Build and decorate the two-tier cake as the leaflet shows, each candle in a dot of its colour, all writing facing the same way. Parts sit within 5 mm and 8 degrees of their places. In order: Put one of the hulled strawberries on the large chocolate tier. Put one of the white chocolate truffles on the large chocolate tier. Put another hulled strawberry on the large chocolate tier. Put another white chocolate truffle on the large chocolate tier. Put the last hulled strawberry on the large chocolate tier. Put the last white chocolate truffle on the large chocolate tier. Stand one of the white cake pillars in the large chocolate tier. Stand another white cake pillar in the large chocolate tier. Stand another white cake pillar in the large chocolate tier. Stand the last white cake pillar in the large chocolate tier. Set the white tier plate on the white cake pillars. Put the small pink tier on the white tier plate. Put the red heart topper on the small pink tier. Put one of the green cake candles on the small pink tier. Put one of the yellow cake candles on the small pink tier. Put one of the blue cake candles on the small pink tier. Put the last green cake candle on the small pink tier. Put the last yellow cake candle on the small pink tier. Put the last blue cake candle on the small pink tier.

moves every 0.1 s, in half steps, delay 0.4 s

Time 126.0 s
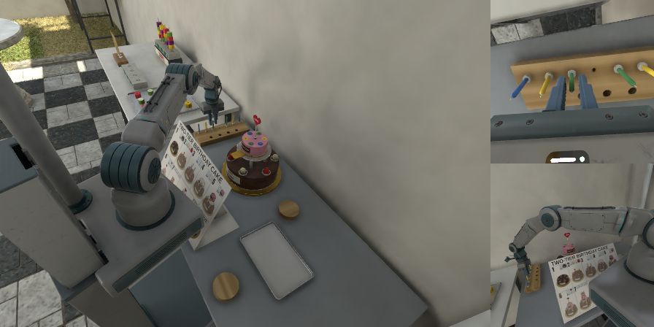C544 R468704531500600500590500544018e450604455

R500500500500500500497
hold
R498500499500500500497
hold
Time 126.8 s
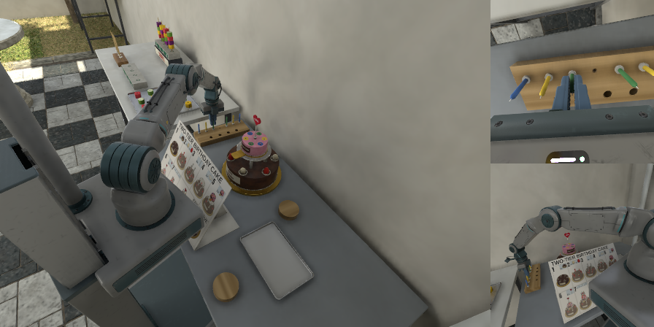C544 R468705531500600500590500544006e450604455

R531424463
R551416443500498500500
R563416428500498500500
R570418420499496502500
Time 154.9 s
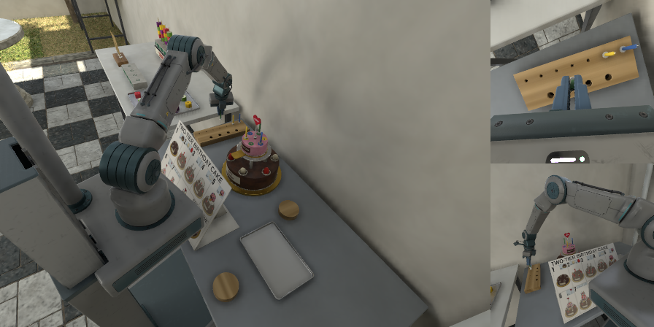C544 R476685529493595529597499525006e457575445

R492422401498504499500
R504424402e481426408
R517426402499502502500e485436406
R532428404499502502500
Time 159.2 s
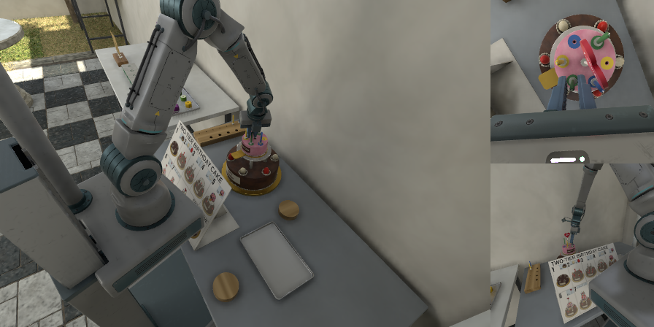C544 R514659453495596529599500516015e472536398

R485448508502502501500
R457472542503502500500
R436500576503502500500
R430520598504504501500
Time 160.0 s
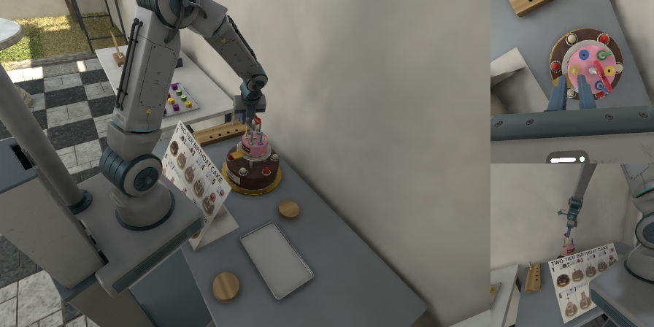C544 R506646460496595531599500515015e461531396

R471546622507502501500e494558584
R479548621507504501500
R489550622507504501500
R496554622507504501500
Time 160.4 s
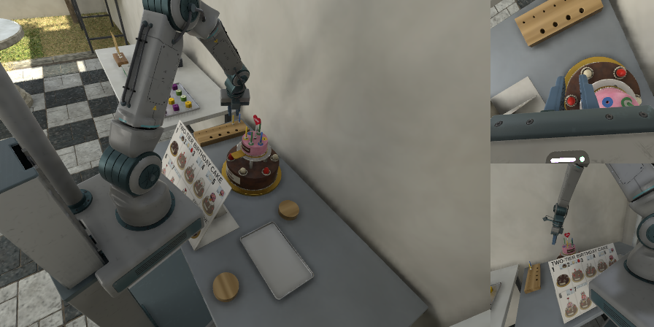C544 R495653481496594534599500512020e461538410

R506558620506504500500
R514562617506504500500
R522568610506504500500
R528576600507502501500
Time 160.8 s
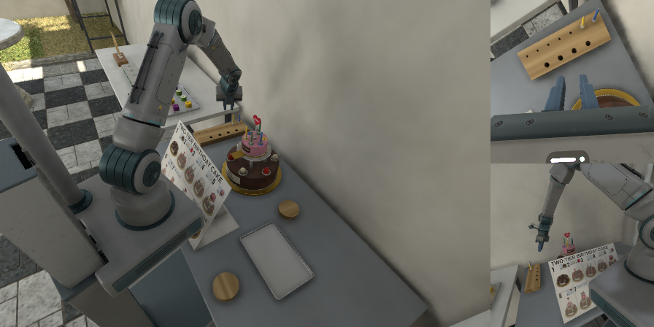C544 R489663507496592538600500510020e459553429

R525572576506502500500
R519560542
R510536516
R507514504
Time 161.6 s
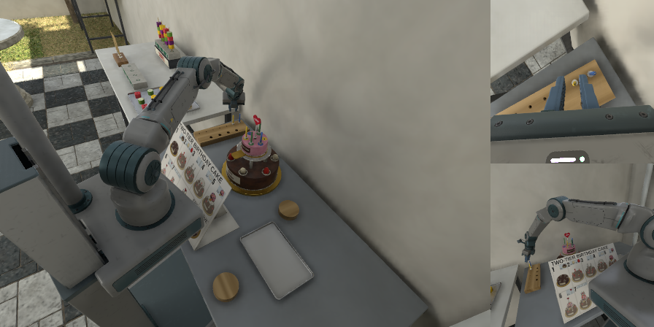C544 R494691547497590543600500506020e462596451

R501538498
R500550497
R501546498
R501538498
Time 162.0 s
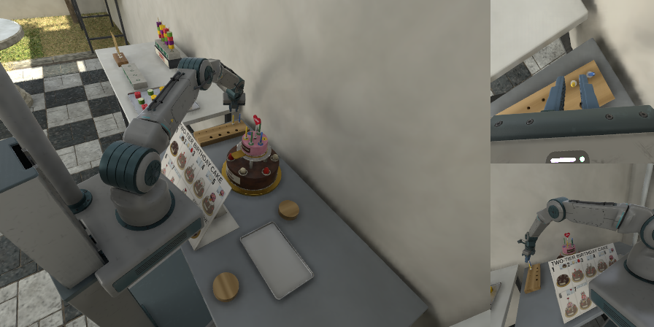C544 R494692547498590544600500506020e462596451

R503524500500500500497
R500510500
R500502500500500500497
hold
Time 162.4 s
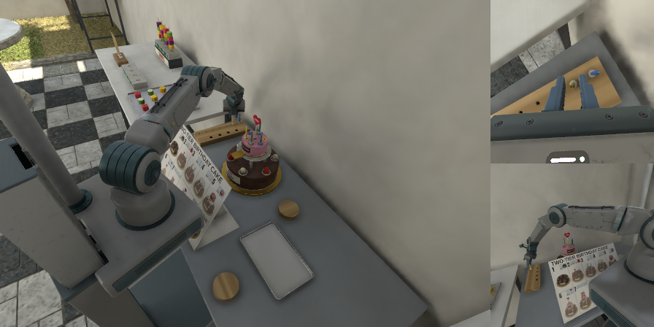C544 R494702546498590544600500506020e464603452

R501500498500500500497
hold
R500500500500500500497
hold
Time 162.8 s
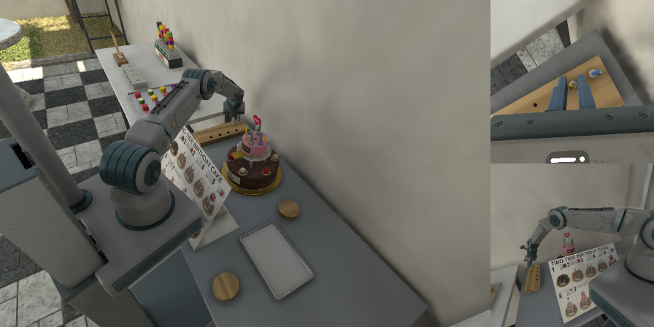C544 R494704546498590543600500506014e464606452

R500500500500500500497
hold
R500496500
R500480500500500500506
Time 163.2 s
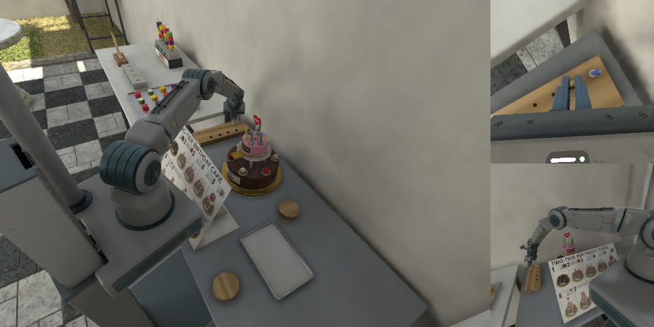C544 R494704546498590543600500506007e464606452

R500458497
R503430490
R507412480500498500500e496418483
R515398463500494500500e502402473
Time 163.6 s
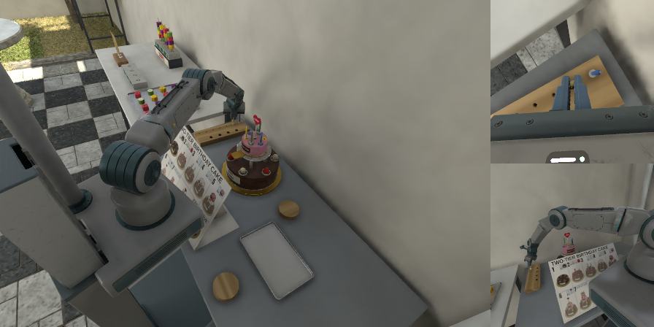C544 R494704546498590543600500506006e464606452

R520392449499490502500e509394458
R526392438499488502500
R527398431500488500500
R529402425500486500500
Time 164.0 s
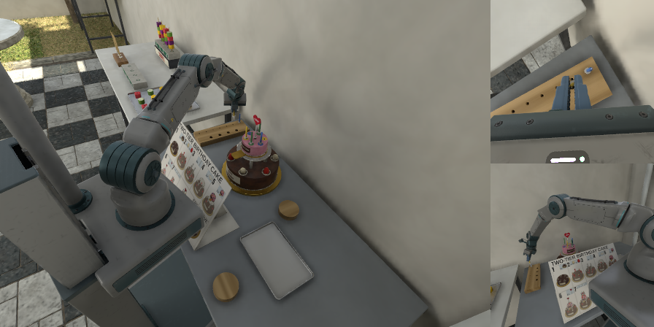C544 R495688543497590544600500507006e463593450

R531404419499486502500
R534410416497486500500
R534416413497484500500
R535422409499484502500
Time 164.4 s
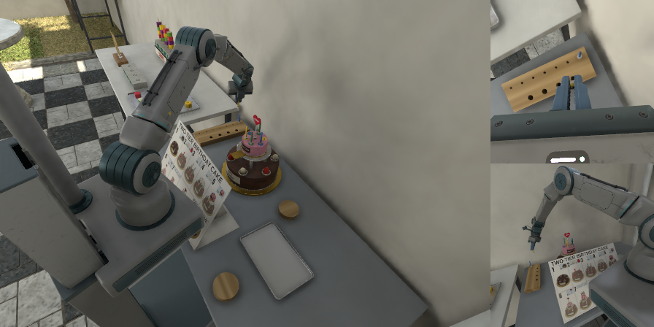C544 R501665530494590544599499515006e467570439

R540426403500484500500
R543434400500482500500e508452431
R544444396499482502500e507460436
R545460391499480502500
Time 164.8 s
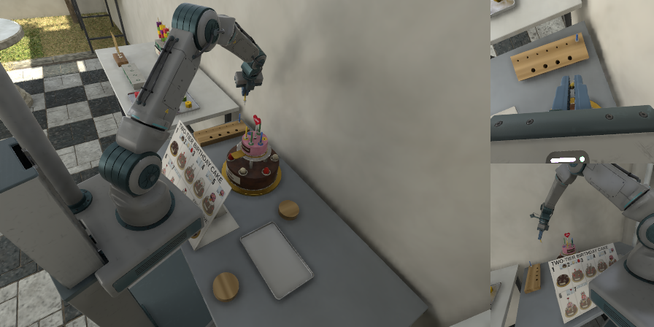C544 R508646511489590542596500526006e470553424

R547478385500480500500
R547512388500480500500
R541544399497482500500
R531576426497486500500
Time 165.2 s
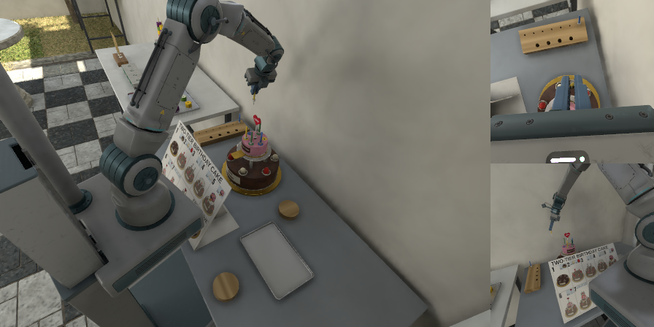C544 R516633492484590541593500537006e472542408

R520592451500492500500
R511582475
R505556491
R501528498498500499500
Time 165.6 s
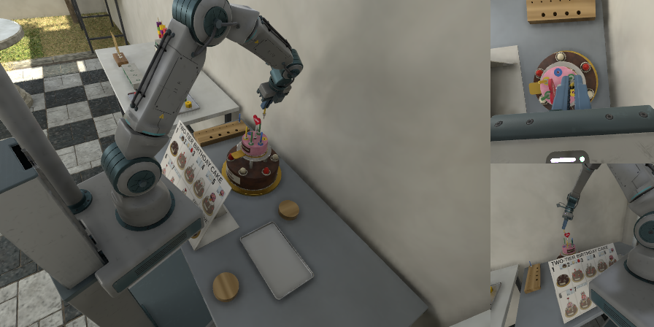C544 R526637466478590538586500551006e478539397

hold
hold
hold
R497502500
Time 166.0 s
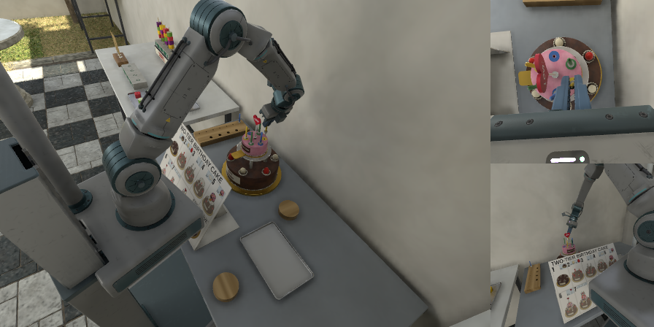C544 R528652462477590537585500553006e486544398

R497506500
R497508500
R498510499
R498512499
R500512500e501506508
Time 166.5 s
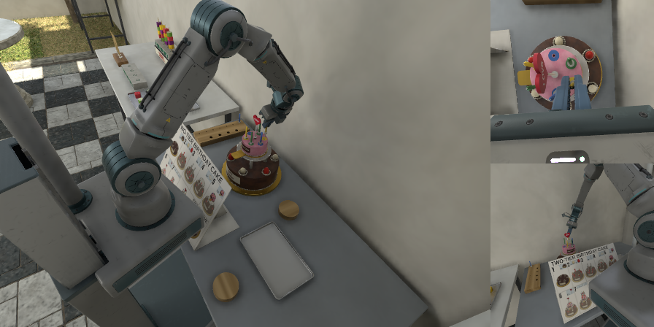C544 R528653462477590537585500553006e486545398

R500512500
R500512500
R500510500
R500510500
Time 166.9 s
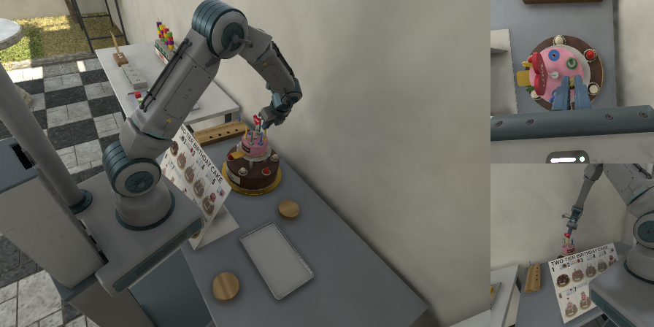C544 R527655462477590537585500553006e487545398

R500508500
R500504500
hold
hold
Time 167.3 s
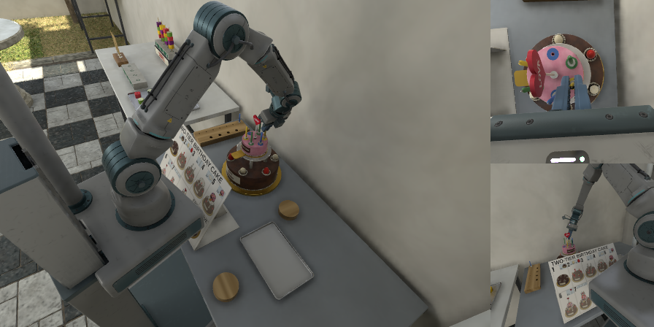C544 R528657462477590537585500553006e487547400

R500500500500500500510
R500500500500500500509
hold
hold
R500488500
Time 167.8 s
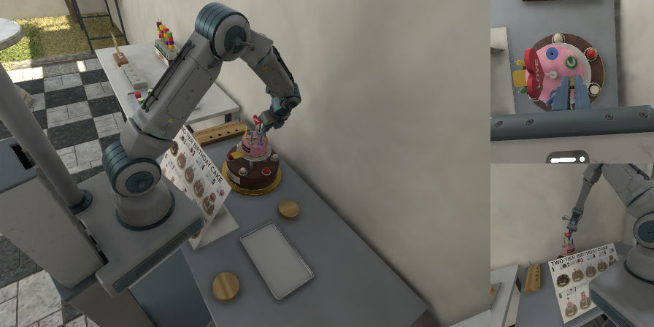C544 R528659462477590537585500553006e488547400

R500468500
R497448510500502500500
R491434529500506500500
R482446561500512500500
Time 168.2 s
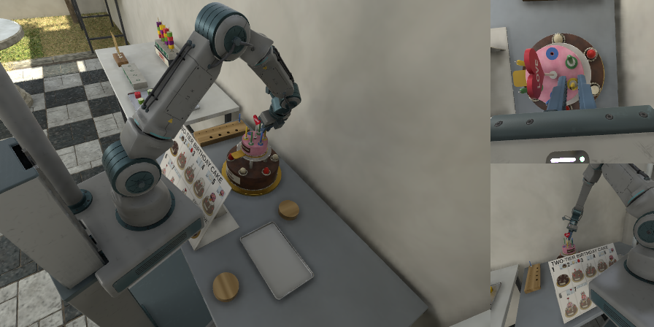C544 R528659462477590537585500553015e488547400

R473478597500522500500
R468510619500528500505
R467528623500528500500
R466538621502526501500
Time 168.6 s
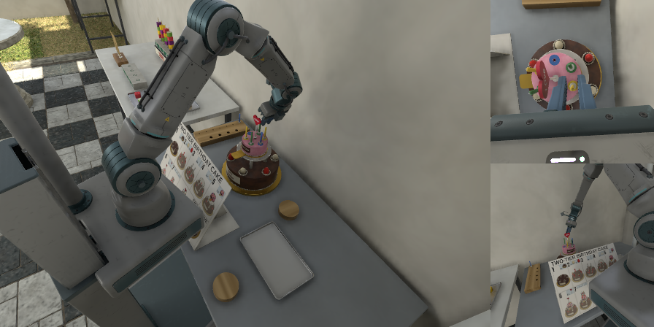C544 R527648464478590538586500551015e483543399

R466544618503526500500e476548582
R470550616501526498500
R469552615501526498500
R470558613501526498500
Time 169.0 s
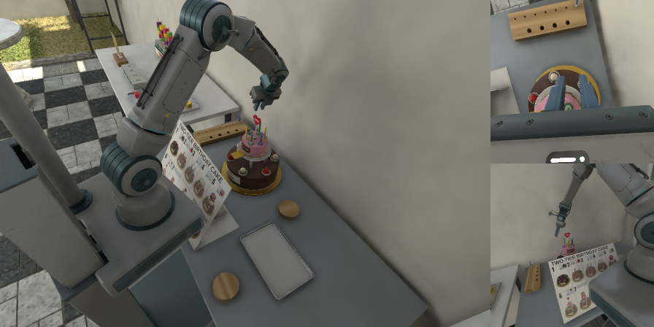C544 R520648488485590540594500535020e478547410

R472562610500526500500
R472568607500526500500
R473572606501526498500
R476578597501524498500
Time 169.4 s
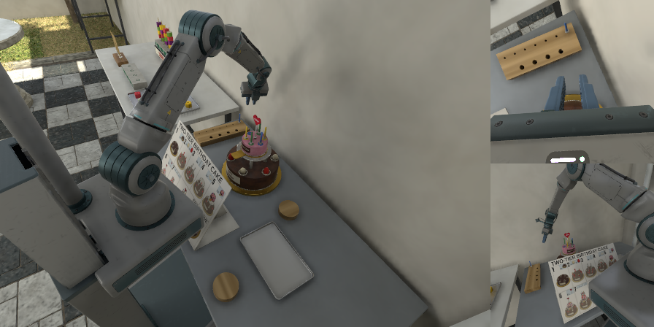C544 R513658513493590543599500516020e473559428

R479586587503522500500
R486582564503516500500
R492566535
R500540513
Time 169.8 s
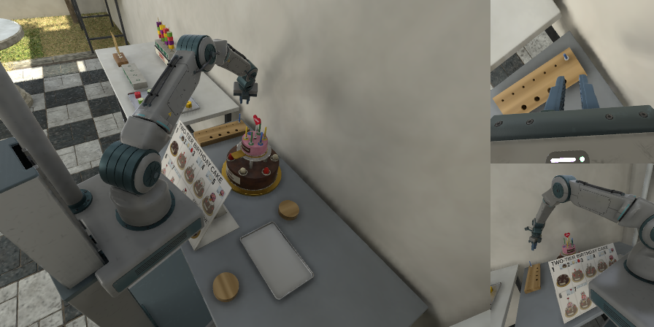C544 R507673537501590543600500497020e465579444

R502518501
hold
R500500500
hold
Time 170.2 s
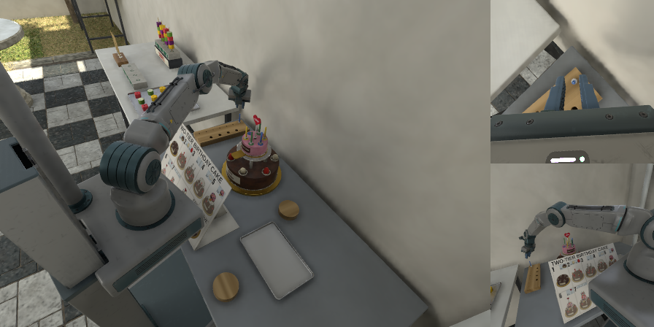C544 R503688550506590543599500486020e462603452

hold
R503518497
R503538497
R503550500
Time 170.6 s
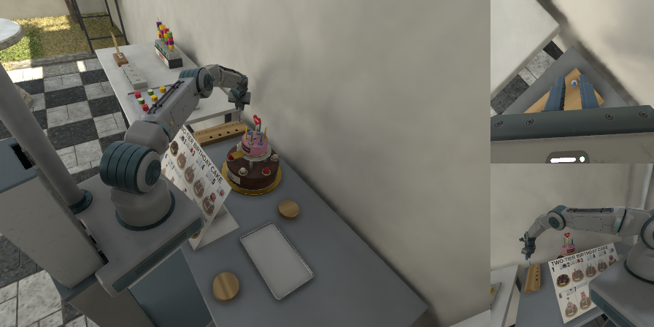C544 R503691551506590544599500486020e462606453

R503546500
R501536498
R500524500498500499497
R500512500
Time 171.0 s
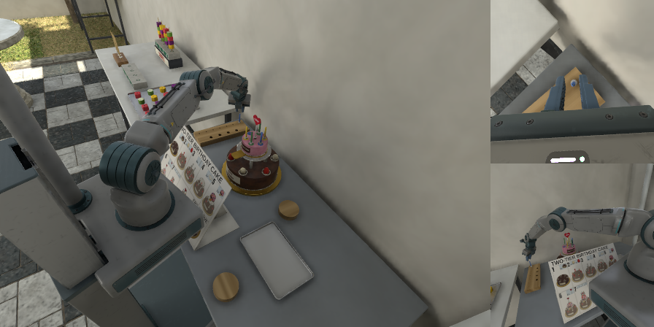C544 R503694551506590543599500486020e463609453

R498504499500500500497
hold
R500498500500500500497
hold
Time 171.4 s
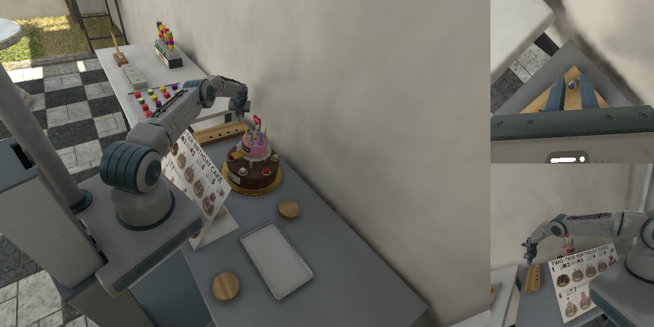C544 R504704551506590543599500486017e464616453

R500500500500500500497
hold
R500500500500500500497
hold
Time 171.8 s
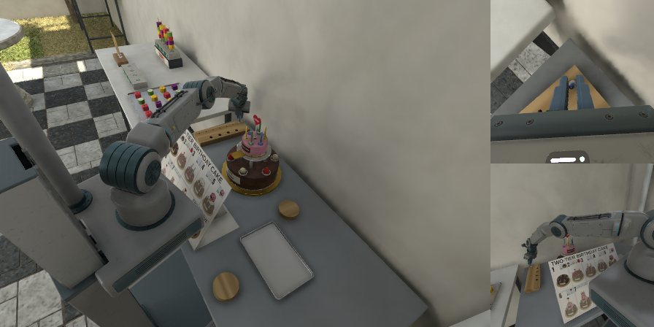C544 R503704551506590543599500486011e464617453

R500496500
R500478500500500500506
R500456500500504500500
R501438498500522500500
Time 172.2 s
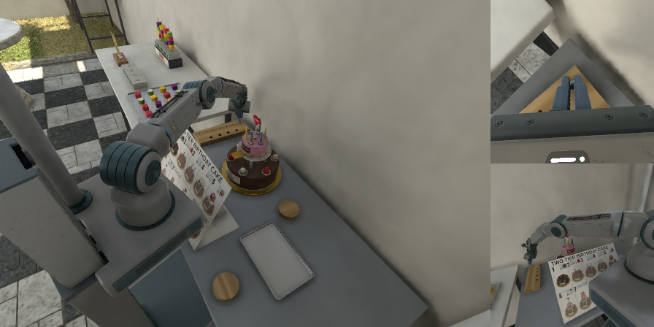C544 R503704551506590543599500486006e464617453

R504430498500542500500
R501418498500558500500
R498406499500566500500
R494396500500568500500
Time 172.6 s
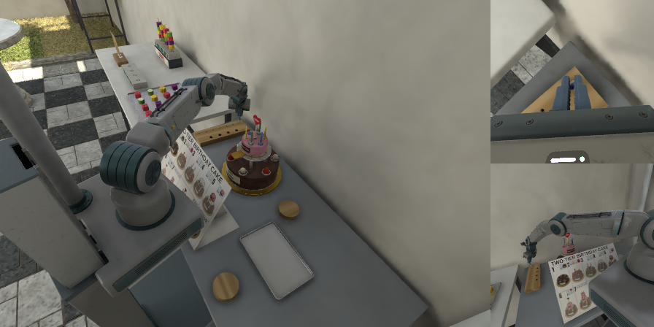C544 R503699551507590543599500485006e463612453

R491392498500570500500
R491390492501570498500
R494392482501570498500
R505406460502570501500
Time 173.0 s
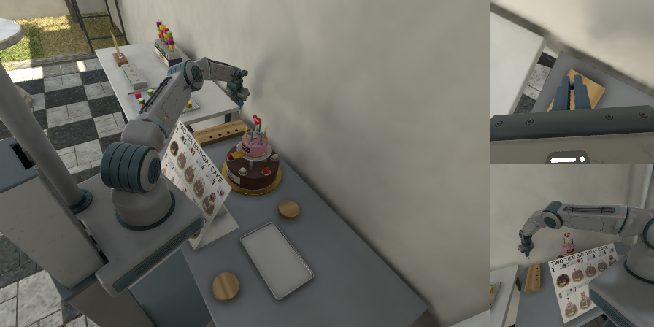C544 R504682551522590537585500448006e452601455

R519426437500570503500
R531446414500568500500e473460495
R541466396500568500500
R544480380500570500500
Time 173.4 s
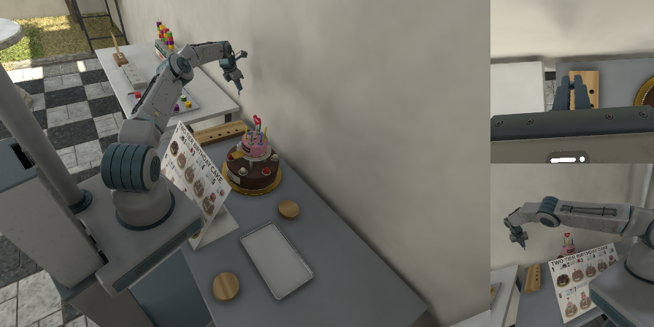C544 R501658549539590521548500412006e445598455

R544490370499570502500
R541498365499568502500
R532502362499566502500
R521506361499564502500e473472488
